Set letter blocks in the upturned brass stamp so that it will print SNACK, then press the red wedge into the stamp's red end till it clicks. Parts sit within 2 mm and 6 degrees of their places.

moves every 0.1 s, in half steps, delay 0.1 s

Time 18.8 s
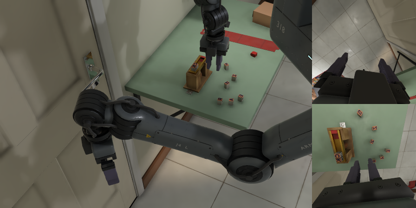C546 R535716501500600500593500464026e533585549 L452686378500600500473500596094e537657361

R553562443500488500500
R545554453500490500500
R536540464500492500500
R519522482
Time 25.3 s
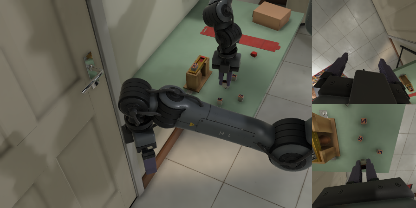C546 R542723494500600500595500470017e559612555 L476686385500600500473500596094e561657367

R453438561499514498500
R444460570500514500500
R440486575500516500500
R440508575500516500500
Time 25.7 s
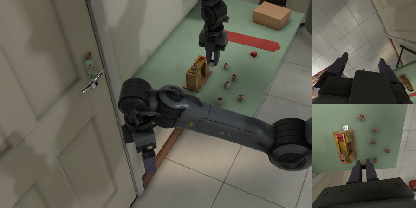C546 R533711506500600500592500461017e558591556 L476686385500600500473500596094e561657367

R444524567501514502500
R466540542501508502500
R489548515
R500532503
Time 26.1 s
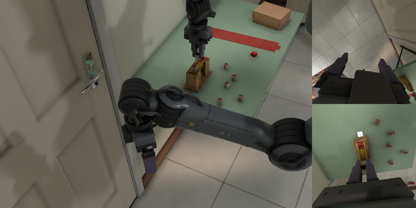C546 R520715522500600500587500451017e558591556 L476686385500600500473500596094e561657367

R501510502500500500500
hold
R500500500
hold
